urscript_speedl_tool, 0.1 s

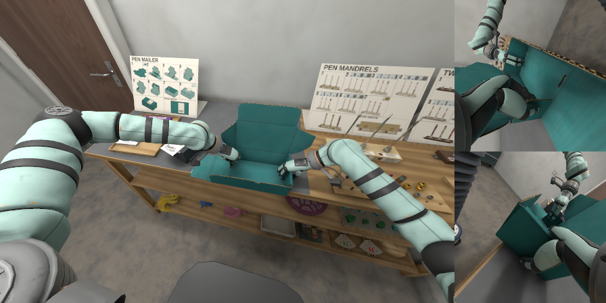R 206 502 315, -12 99 4, -97 -13 22, 5, tips 13 29 104, 17 46 104, 3 47 104. L 3 470 382, 9 92 38, -97 -1 23, 0, tips 13 -31 104, 18 -40 105, 4 -41 105. Base. Camera 1355, -2 74 68, 100 3 0

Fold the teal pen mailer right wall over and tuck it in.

speedl(in_tool([-0.037, 0.003, -0.006, -0.05, -0.35, -0.09]), a=5) # right
rq_move(255) # right
set_thumb([0.000, 0.000, 0.000]) # right
set_index([0.000, 0.000, 0.000]) # right
set_middle([0.000, 0.000, 0.000]) # right
speedl(in_tool([0.002, 0.000, -0.003, 0.00, 0.00, 0.00]), a=5) # left
rq_move(255) # left
set_thumb([0.000, 0.000, 0.000]) # left
set_index([0.000, 0.000, 0.000]) # left
set_middle([0.000, 0.000, 0.000]) # left
set_base([0.000, 0.000, 0.00])
